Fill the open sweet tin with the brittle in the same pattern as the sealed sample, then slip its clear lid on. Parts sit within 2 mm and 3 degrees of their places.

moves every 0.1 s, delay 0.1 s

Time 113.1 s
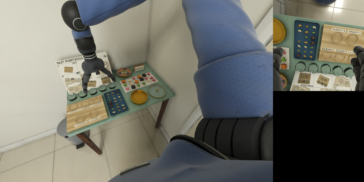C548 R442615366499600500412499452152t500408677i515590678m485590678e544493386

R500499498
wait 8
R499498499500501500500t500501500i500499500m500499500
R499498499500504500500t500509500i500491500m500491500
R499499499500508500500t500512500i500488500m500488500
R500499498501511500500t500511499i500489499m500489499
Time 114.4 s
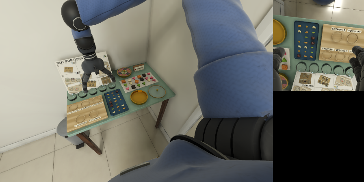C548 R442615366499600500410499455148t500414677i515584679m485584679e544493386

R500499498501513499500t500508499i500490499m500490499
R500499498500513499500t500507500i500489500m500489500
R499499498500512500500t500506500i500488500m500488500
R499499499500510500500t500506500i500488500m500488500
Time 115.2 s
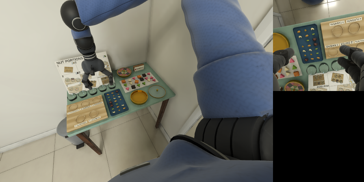C548 R442615366500600500402500482099t500434677i515555678m485555678e543494387

Rt500509500i500488492m500488492
Rt500510500i500488487m500488487
Rt500510500i500488485m500488485
R499499497t500510498i500489490m500489490
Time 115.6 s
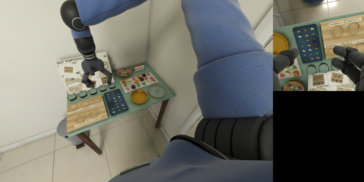C548 R442615366500600500402500482071t500445677i515539668m485539668e543494387

R499498497t500512490i500489495m500489495
Rt500512485i500491498m500491498
Rt500511485
Rt500510491i500496500m500496500
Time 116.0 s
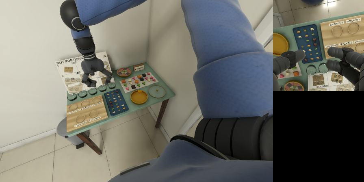C548 R442615365500600500402500482043t500461665i515526660m485526660e543494387

Rt500508496i500498500m500498500
Rt500507499 B501501499
Rt500505500 B503508497
Rt500504500 B507517494
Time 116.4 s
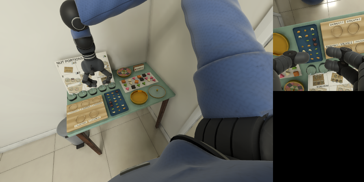C548 R442615365500600500402500482030t500471658i515524660m485524660e543494387

Rt500504499i500498499m500498499 B512528490
Rt500501500i500499500m500499500 B517537486
Rt500501500i500501500m500501500 B521545482
Ri500501500m500501500 B524552480
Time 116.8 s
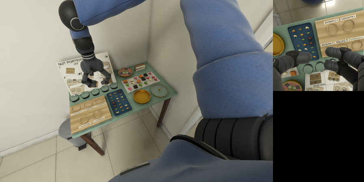C548 R441615365500600500402500481026t500475658i515523660m485523660e543494387

B526558478
B527561477
B529563476
B528562476
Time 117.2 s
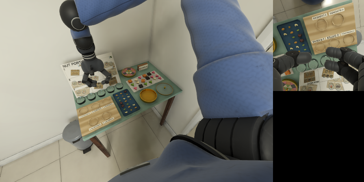C548 R442615365500600500402500482026t500475658i515524660m485524660e545494387

B527561477
B525556479
B523550481
B520544484
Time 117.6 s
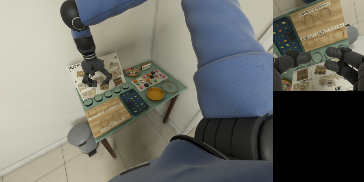C548 R442615366500600500402500482026t500475658i515524660m485524660e546494387

B515534487
B511524491
R502498498 B506514495
hold
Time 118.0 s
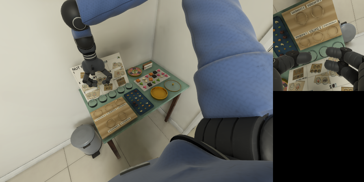C548 R443615365500600500402500482026t500475658i515524660m485524660e546494387

hold
hold
hold
hold
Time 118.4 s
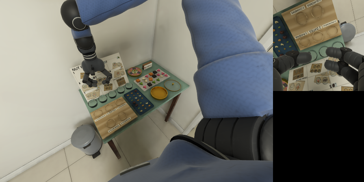C548 R442614365500600500402500482026t500475658i515524660m485524660e543494387

R505501505
R515503513
R525506523
R532509530e535510504
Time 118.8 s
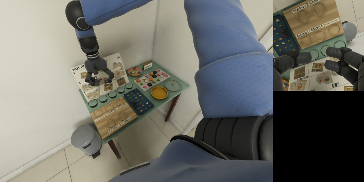C548 R446616370500600500402500481026t500475658i515524660m485524660e547495387

R537512536e540512503
R540513540e542514502
R542515542e543516501
R543516542e541516500
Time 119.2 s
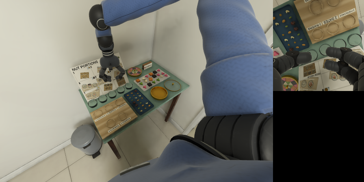C548 R462621386500600499402500481026t500475658i515524660m485524660e563499388

R542517541e539518500
R541518541e536518499
R541520541e533517498
R541521540501501499500e530518498
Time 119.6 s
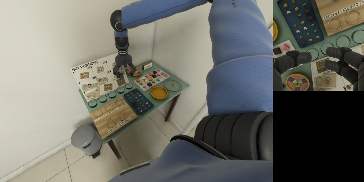C548 R479629404500600499402499481026t500475658i515524660m485524660e579506388

R541523540e527520499
R539525539e523519499
R538528538e520518499
R536532536e517524501
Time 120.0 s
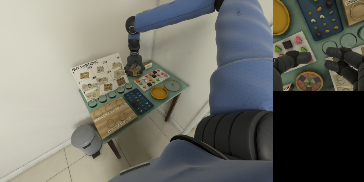C548 R496640422500600499402500482026t500475658i515524660m485524660e591513387

R532535531501500500500e518536503
R526536525e513536504
R518534517
R510528510
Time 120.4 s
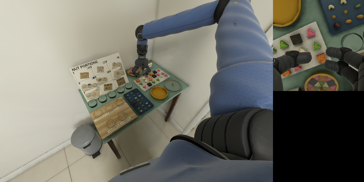C548 R509656434500600499402500482026t500475658i515524660m485524660e597525387

R504519503
R501511500e502516502
R499504499e500512502
hold
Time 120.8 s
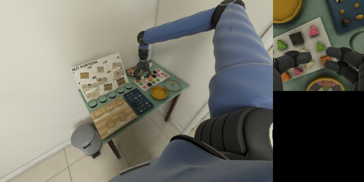C548 R511664436500600500402500482026t500475658i515524660m485524660e598531389

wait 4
R499498498
hold
hold
R499498499
hold
R499499499
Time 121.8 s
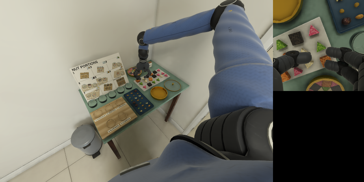C548 R511664437500600500402500482026t500475658i515524660m485524660e598532389

R499504499
R498511500
R497519501
R496524502
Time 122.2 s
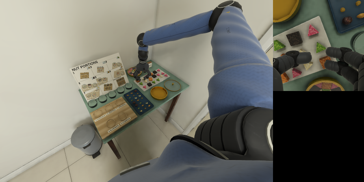C548 R510668437500600500402500482026t500475658i515524660m485524660e597534389

R498523501
R499519500
R499512499e499517502
R499506499e502517501
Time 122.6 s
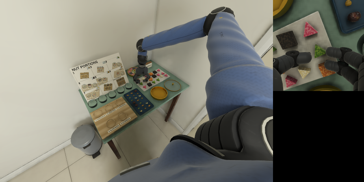C548 R509678438500600500402500482026t500475658i515524660m485524660e594541391

R500502498
hold
hold
hold
R500505499t500505500i500495500m500495500
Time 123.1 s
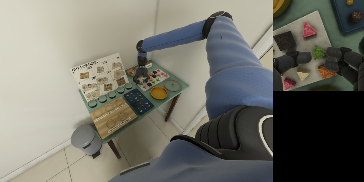C548 R509679438500600500402500482026t500475658i515524660m485524660e595543391

R500510499
R500508499
Rt500503500i500495500m500495500
Rt500503500i500495500m500495500
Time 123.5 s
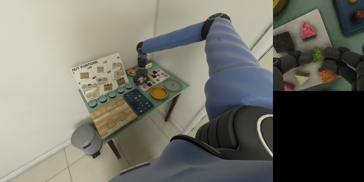C548 R509682438500600500402500482017t500479658i515519660m485519660e594545391

Rt500503500i500495500m500495500
Rt500503500i500495500m500495500
Rt500504500i500495500m500495500
R500497498t500504500i500495500m500495500
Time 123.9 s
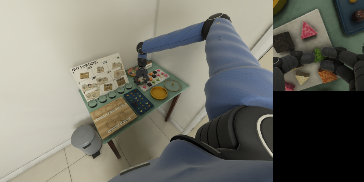C548 R509682438500600500402500482009t500482659i515514660m485514660e594545392

R500495498t500499500i500501500m500495500
R499491499i500501499m500494499
R500487498t500503498i500497498m500498498
R504484495500499500500m500499498
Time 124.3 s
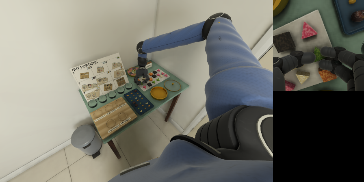C548 R509680438500600500402500482007t500482659i515513660m485509661e595544391

R511484490500497500500m500500499
R521485482500493500500
R530487474500488500500e533494485
R538491468500482500500m500499499e541496480
